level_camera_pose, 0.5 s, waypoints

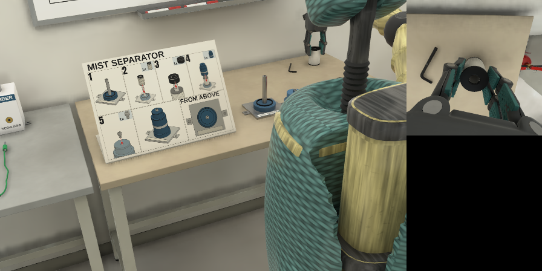R 430 637 1817, 1 100 0, 100 -1 9, 45. Base. Camera 700, -3 49 87, 100 6 0
R608659704501600500600499509045 B500500500

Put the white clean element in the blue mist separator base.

R606652700501600500599499510036
